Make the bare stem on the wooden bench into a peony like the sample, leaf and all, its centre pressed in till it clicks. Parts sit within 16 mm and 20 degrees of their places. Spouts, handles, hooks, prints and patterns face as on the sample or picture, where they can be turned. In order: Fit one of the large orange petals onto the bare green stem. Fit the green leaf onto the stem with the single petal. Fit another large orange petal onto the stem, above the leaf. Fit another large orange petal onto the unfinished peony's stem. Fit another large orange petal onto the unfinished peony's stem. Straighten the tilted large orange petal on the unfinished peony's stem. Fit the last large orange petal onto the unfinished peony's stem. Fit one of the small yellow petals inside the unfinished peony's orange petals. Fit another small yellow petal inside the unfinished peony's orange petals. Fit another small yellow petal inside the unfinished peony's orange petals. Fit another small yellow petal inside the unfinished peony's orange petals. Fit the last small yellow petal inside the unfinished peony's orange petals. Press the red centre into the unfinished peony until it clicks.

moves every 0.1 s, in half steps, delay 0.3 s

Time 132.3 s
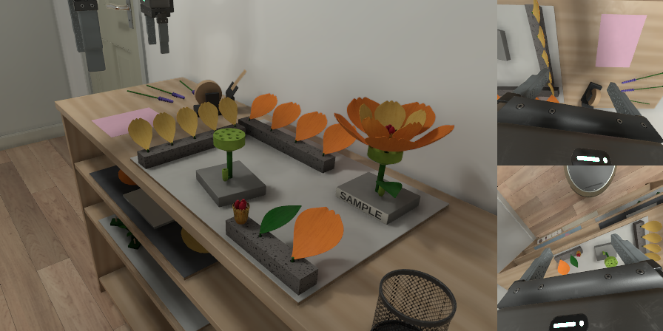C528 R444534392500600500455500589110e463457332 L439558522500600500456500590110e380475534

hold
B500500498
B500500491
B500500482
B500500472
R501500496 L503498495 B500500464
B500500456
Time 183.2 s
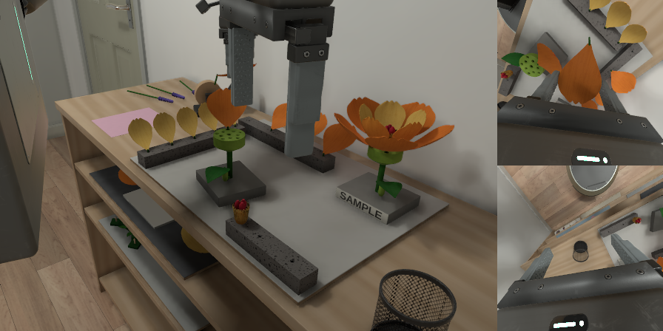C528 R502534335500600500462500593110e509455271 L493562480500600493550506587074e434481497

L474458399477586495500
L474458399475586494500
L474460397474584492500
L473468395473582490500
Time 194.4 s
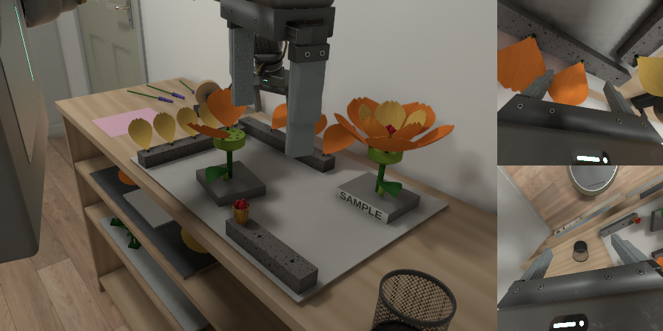C528 R503534334500600500462500593110e509456271 L516599511515597520419500559094e449510497

L500518500
L499530498e501528502
L500536500e501534502
L505528509
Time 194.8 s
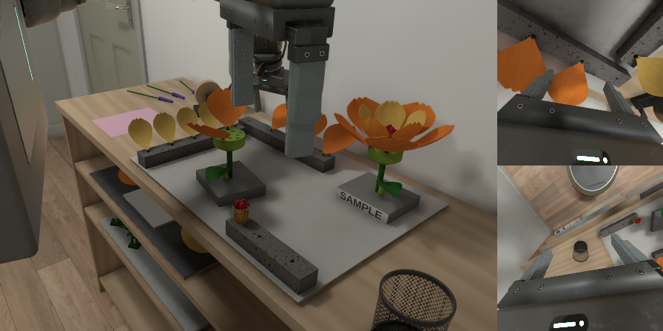C528 R502534334500600500462500593110e509456271 L516600511515597520419500559094e449511497

L512512517
L518496523
L521490525
L521486525500500500500
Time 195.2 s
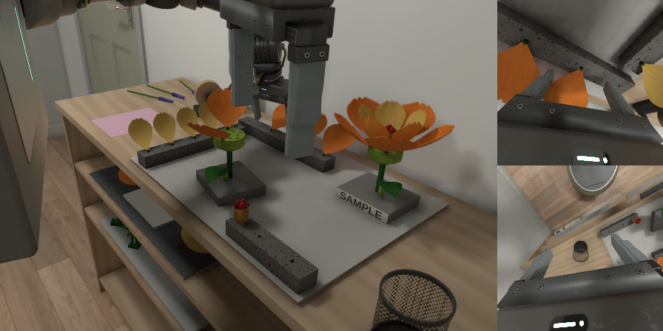C528 R502534334500600500462500593110e509455271 L516606512515597520419500559094e450516496

L518486523
L515488520
L512490517
L507494508
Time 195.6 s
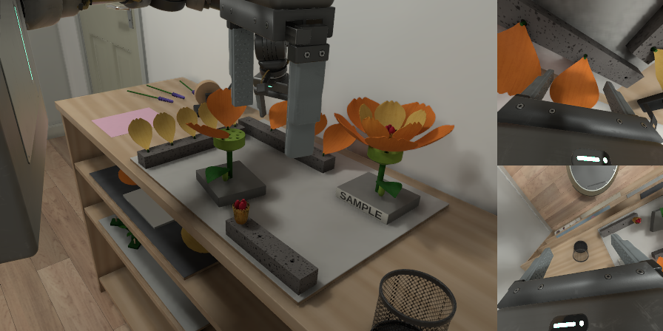C528 R503534334500600500462500593110e509455271 L520604516515597520419500559094e454516493

hold
hold
L500500500500500500497
L500500500500500500496
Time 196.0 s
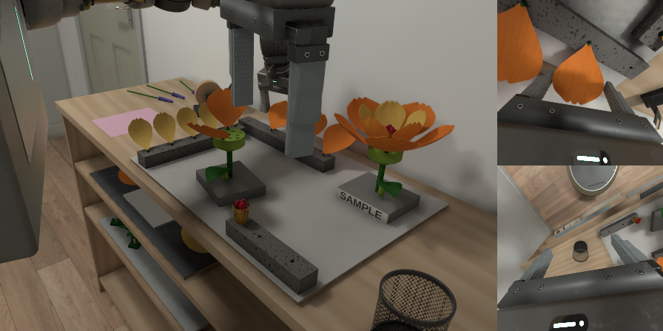C528 R503534334500600500462500593110e509455271 L523602519514597520419500559094e456516492

hold
L500500500500500500497
hold
hold
L500500500500500500497
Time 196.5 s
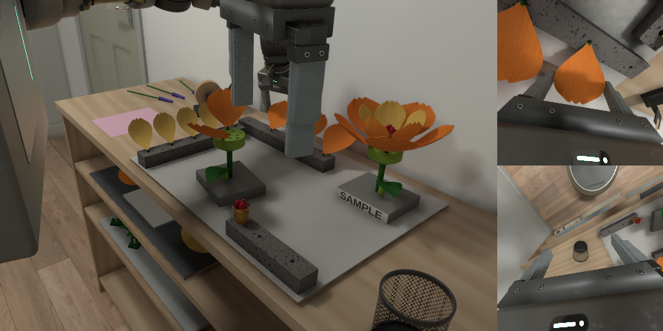C528 R503534334500600500462500593110e509455271 L523602519514597520419500559088e456516491

hold
hold
L499498498500500500497
hold
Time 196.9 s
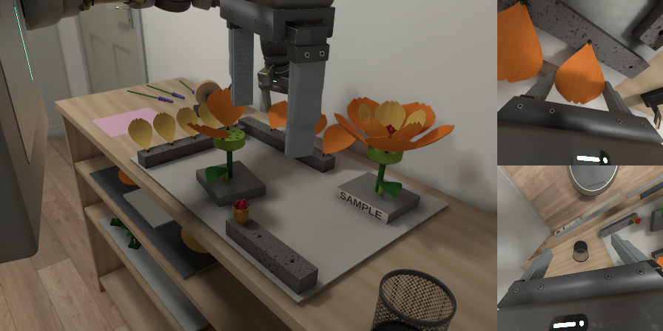C528 R502534334500600500462500593110e509455271 L523602519514597520419500559085e456516491

L500496500
L499496503500500500497
L500496500
hold
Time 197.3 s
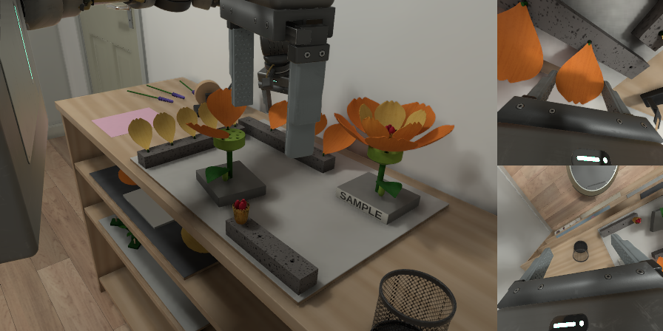C528 R503534334500600500462500593110e509455271 L523602519514597520419500559082e456516491

L500500500500500500497
hold
hold
L500498500500500500497
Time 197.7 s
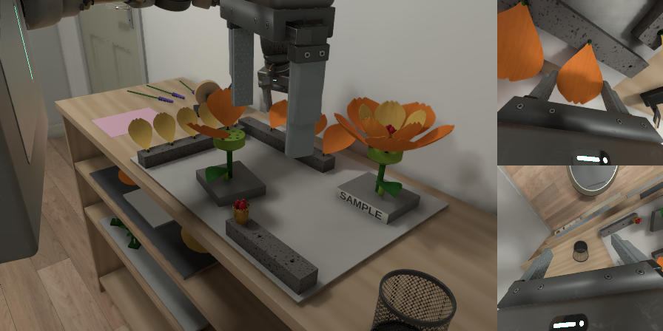C528 R503534334500600500462500593110e509455271 L523601519514597520419500559079e456515491

hold
hold
hold
L499486498
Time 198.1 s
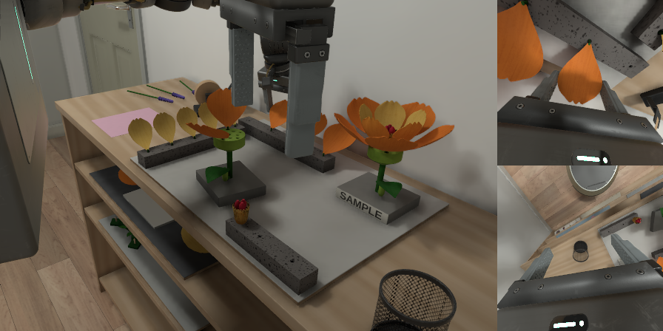C528 R503534334500600500462500593110e509455271 L523601519514597520419500559075e456515491

L499472498
L498456501
L498444501
L497420492498506501500
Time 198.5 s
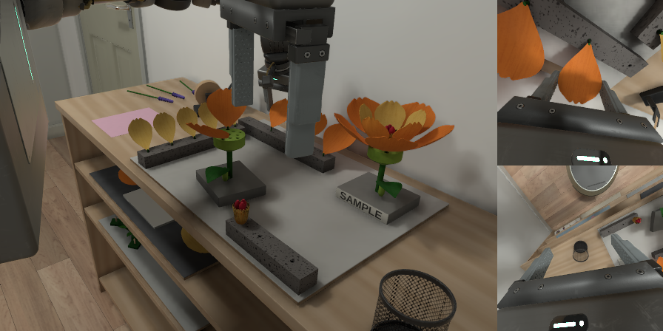C528 R503534334500600500462500593110e509455271 L523599519514597520419500559074e456514492

L497398480496516501500e487428500
L491386454495534504500e474420504
L485386429495552504500e464412506
L477400400493568504500e452416508
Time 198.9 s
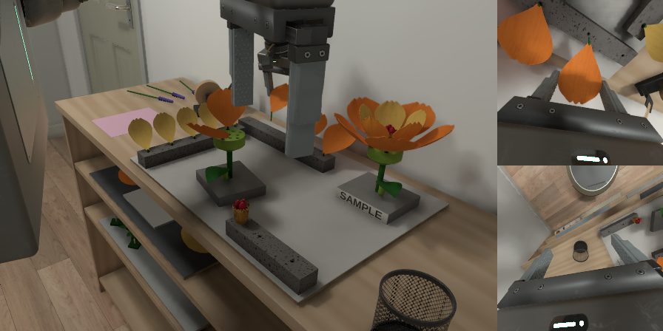C528 R503534335500600500462500593110e509455271 L522584518515597518422500563074e453505492

L471416381492578503500e450426508
L466434366492582501500
L466448360492582496500
L466460355494582494500
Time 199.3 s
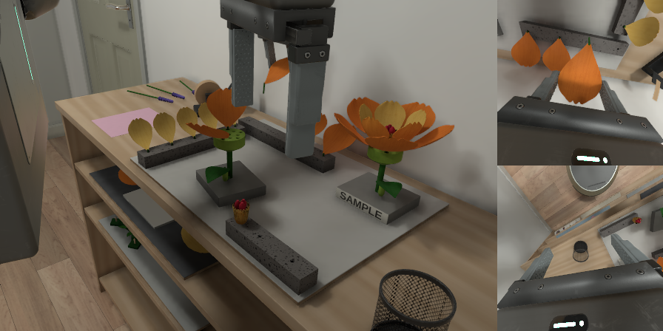C528 R502534334500600500462500593110e509456271 L518564500519598508454502589074e445488494

L467466353495582491500e476476504
L467468351496580489500e481478500
L466470349495580485500e489482497
L465482351496578482500
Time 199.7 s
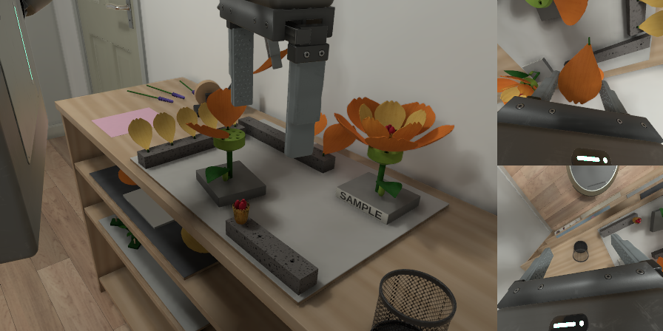C528 R502534334500600500462500593110e509455271 L512555472523597493508505599074e438482496

L467500357498572482500e513512500
L474536386497554484500e525532500
L484564421496536489500
L492578456498518494500
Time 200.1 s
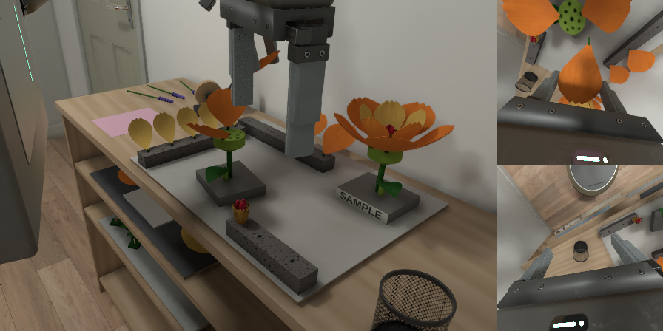C528 R502534334500600500462500593110e509455271 L505551447526595481553503585074e436480495

L496572482
L499556496498502501500
L497536499
L498518501
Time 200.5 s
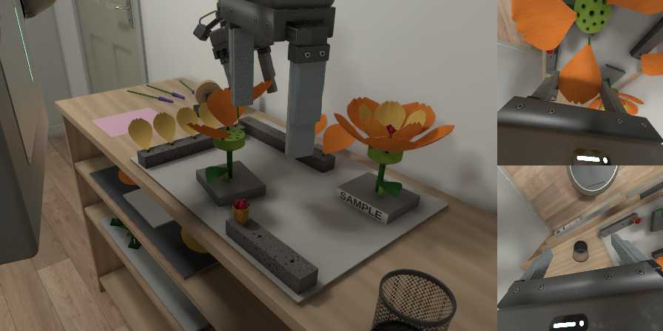C528 R503534334500600500462500593110e509456271 L502563433527593474570499572074e442487495

hold
hold
hold
L499504498
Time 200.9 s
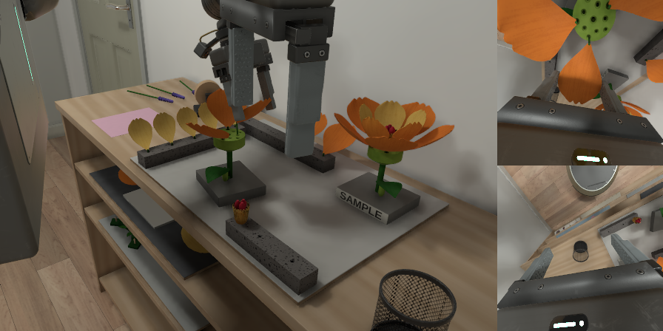C528 R502534334500600500462500593110e509456271 L502569433527593473570500571074e444492496

L499508498
L499512498
L500514500
L500512500
L500510500
hold
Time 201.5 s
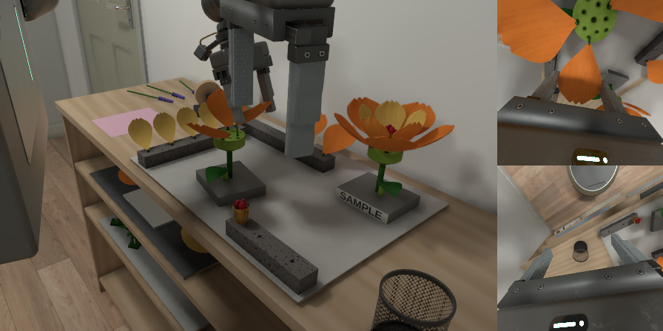C528 R502534334500600500462500593110e509456271 L502571433527593473570500571074e444494497

L498504501
hold
hold
L500502500500498500520
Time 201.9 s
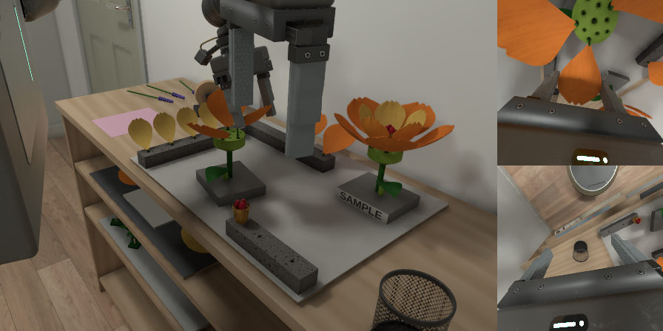C528 R503534334500600500462500593110e509456271 L502573433527593473570500571074e444495497

L500500500
L500500500500500500500
L500498500
hold
hold
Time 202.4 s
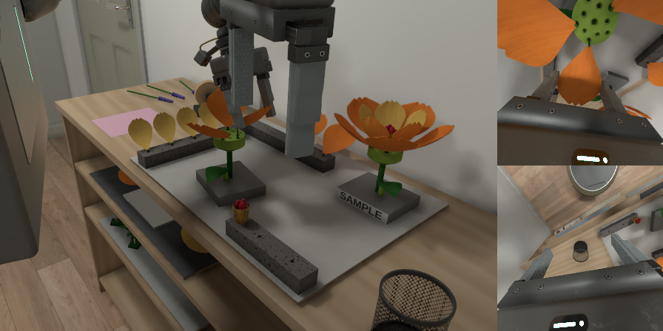C528 R503534334500600500462500593110e509456271 L502573433527593474570500572088e444495497

hold
hold
L494496506506500506500
L484494516513500515500
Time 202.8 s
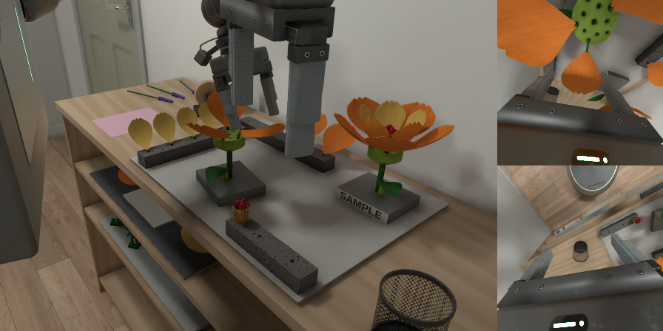C528 R502534334500600500462500593110e509456271 L502573433527593473570500571094e444495497

L473490526529500528500e537444454
L467488534538500538500e553432432
L470486531535500535500e549440433
L476488523525500525500e532456451
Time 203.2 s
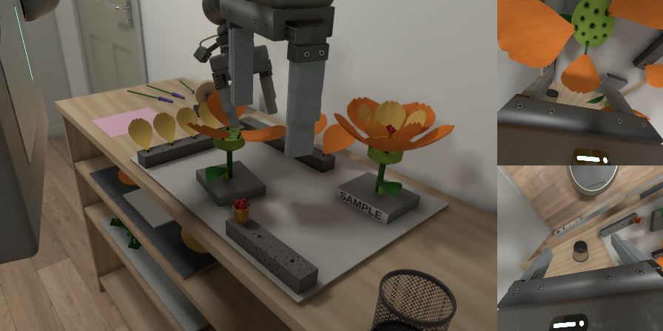C528 R502534335500600500462500593110e509456271 L500572435521595479570500571094e448490493

L486494515513500513500e514472472
Le506488487
hold
hold
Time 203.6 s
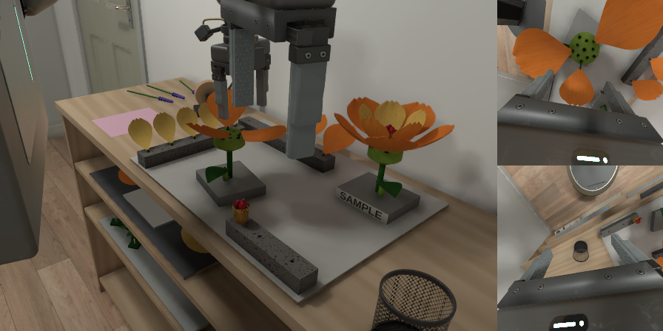C528 R503534334500600500462500593110e509455271 L495570440501600499570500571094e454480483

hold
hold
hold
L499500498
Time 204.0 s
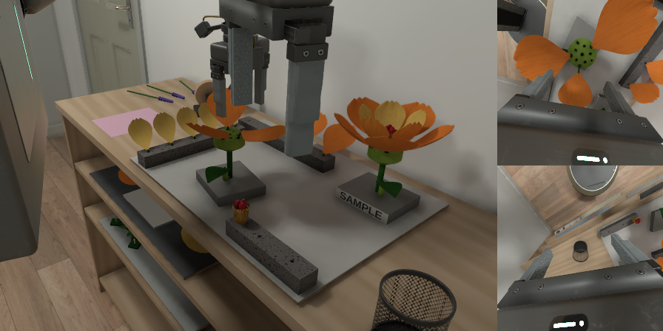C528 R502534335500600500462500593110e510455271 L495570441500600500570500571094e454480483

hold
hold
hold
L498504501500500500460
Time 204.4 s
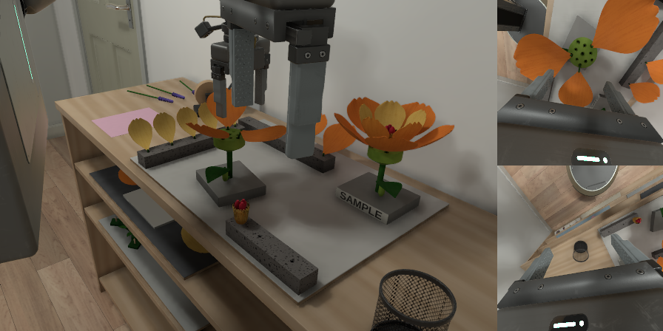C528 R503534334500600500462500593110e510455271 L495570440500600500570500571094e454480483

L498508501500500500460
L497514503500500500460
L497518503500500500460
L497522503500500500460
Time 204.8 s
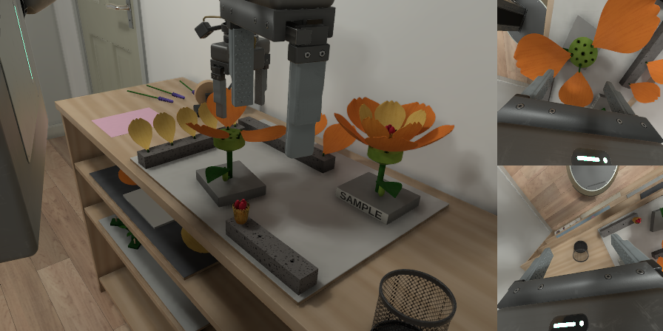C528 R503534334500600500462500593110e510455271 L495570440500600500570500571094e455481483

L497524503500500500460
L499526503500500500460
L498524501500500500463
L500522500
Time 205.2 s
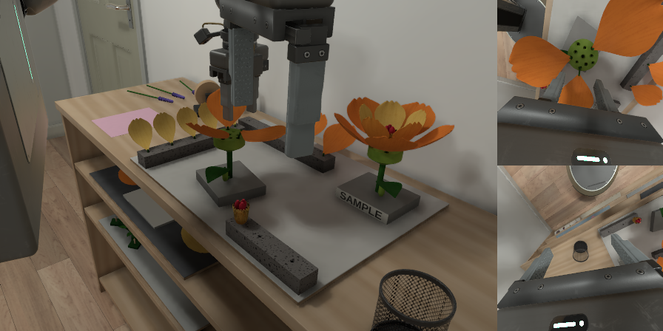C528 R502534334500600500462500593110e510455271 L494574441500600500570500571044e455483484

L500518500
L500514500
L500510500
L496506501
